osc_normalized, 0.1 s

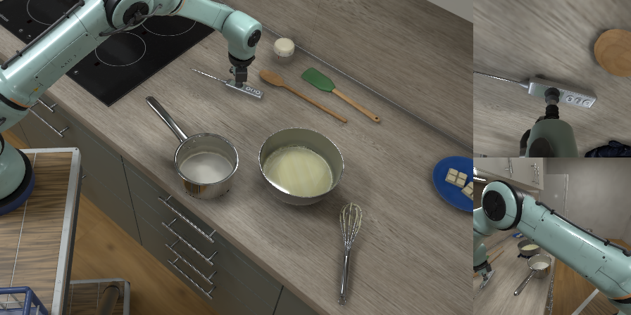R 600 -651 927, 0 0 -100, 0 -100 0, 0. Camera -395 -509 1973, 58 -9 -81, -8 -100 5

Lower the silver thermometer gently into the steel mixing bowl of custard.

[0.000, 0.000, 0.028, 0.000, 0.000, 0.000, 1.00]
